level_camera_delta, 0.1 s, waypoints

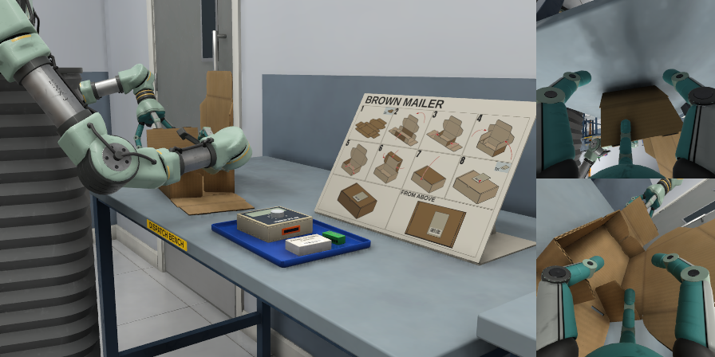R -170 227 1387, -38 24 89, 80 -40 44, 70, tips 0 -43 146, 43 25 147, -28 24 145. L -340 237 1719, 32 85 -41, 66 10 74, 109, tips 0 65 147, 53 -31 147, -53 -30 147. Base. Camera 1125, 0 20 98, 100 0 0

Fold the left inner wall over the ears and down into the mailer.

R500514498500500498512t500493501i500500500m486500501 L509489481500500501490t500497500i494504500m506504500 B500500500
